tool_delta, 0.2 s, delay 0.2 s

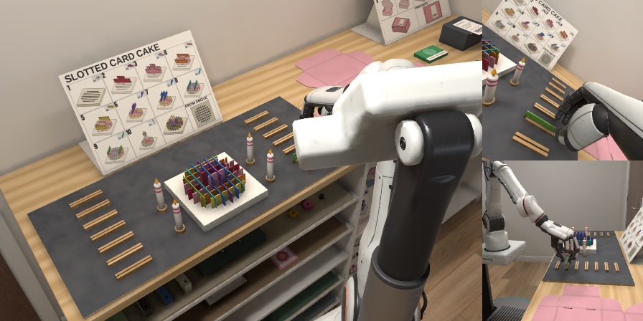R 184 843 1066, -6 99 9, -56 -11 82, 16, tips 21 48 176, 34 85 177, 9 85 178, -14 57 94, -30 56 84. Base. Camera 914, -3 66 75, 100 4 0

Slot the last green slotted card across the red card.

R501501500500500500501t500500500i500501500m500499500r500500500l500500500 B500500500
